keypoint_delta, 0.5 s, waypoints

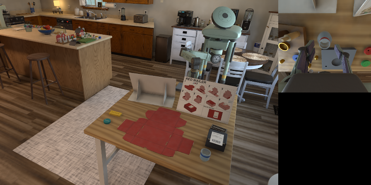R 519 804 1639, 0 100 0, -89 0 45, 62. Base. Camera 927, 1 48 88, 100 -2 0

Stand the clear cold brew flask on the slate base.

R499534501501500499501500499 B500500500
